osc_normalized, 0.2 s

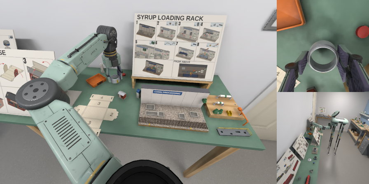R 767 219 45, 0 0 -100, 68 -74 0, 56. Base. Head 7 45. Camera 237 10 466, 71 9 -70, 12 -99 0

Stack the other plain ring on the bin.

[0.010, 0.022, 0.237, 0.000, 0.000, -0.120, 0.10, 0.000, 0.000, 0.000, 0.000, 0.000]
